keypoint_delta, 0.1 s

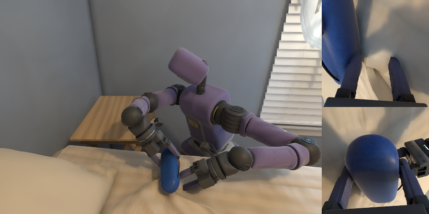R 23 414 461, 62 76 -20, 76 -64 -9, 57. L 64 449 402, -85 53 2, 52 85 -8, 36. Camera 1172, 0 45 89, 100 0 0

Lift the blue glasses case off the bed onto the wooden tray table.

R503492499502497507488511494 L500505500509512498497497502
